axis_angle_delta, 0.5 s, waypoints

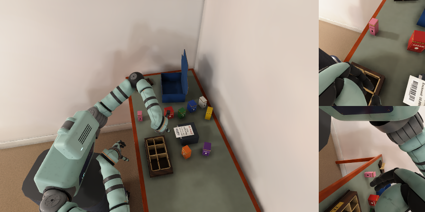R 319 82 987, 45 25 -86, -49 87 0, 70, tips 13 -1 105, 18 81 106, 3 81 105. L 506 276 933, 60 24 -77, 80 -23 55, 6, tips 15 -26 90, 15 -53 91, 6 -37 62. Base. Camera 579 -418 1956, -11 65 -75, 99 16 0

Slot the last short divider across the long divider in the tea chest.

right position: 0.0 0.0 0.0; gripper: 7.0; thumb: 0.0 0.0 0.0; index: 0.0 0.0 0.0; middle: 0.0 0.0 0.0
left position: 0.5 4.8 0.2; rotation: -0.21 -0.33 0.92 32.8; gripper: 0.6; thumb: 0.0 0.0 0.0; index: 0.0 -0.1 0.0; middle: 0.0 0.0 0.0
base: 0.0 0.0 0.0
